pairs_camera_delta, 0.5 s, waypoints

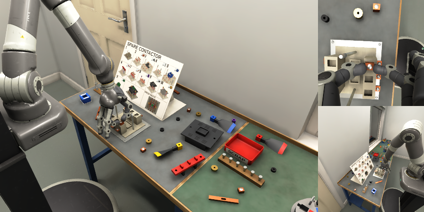R -178 74 1173, 22 87 44, -71 45 -55, 12, tips 0 -21 159, 30 95 176, 0 14 161, -30 95 176. Base. Camera 831, -1 -80 -60

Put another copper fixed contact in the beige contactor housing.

position x=+0 y=+2 z=+1 grip=+14 thumb thumb_x=+0 thumb_y=-9 thumb_z=+0 index index_x=+0 index_y=+9 index_z=-4 middle middle_x=+0 middle_y=+11 middle_z=+0 ring ring_x=+0 ring_y=+8 ring_z=-4 | base forward=+0 left=+0 turn_left=+0.1
